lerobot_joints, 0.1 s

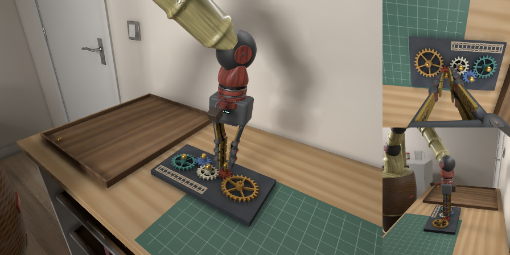R joints 23 39 24 67 0 50 -48, 680 -282 907, 0 0 -100, -41 91 0, 14. Torso joints 247. Camera 316 -639 1277, 51 72 -48, 82 -57 0
{"j1.pos": 23.5, "j2.pos": 38.6, "j3.pos": 23.9, "j4.pos": 67.2, "j5.pos": -0.1, "j6.pos": 50.1, "j7.pos": -47.9, "grip.pos": 11, "t1.pos": 247.5}

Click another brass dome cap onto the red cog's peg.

{"j1.pos": 23.5, "j2.pos": 39.0, "j3.pos": 24.1, "j4.pos": 67.0, "j5.pos": 0.0, "j6.pos": 49.8, "j7.pos": -48.0, "grip.pos": 0, "t1.pos": 247.4}
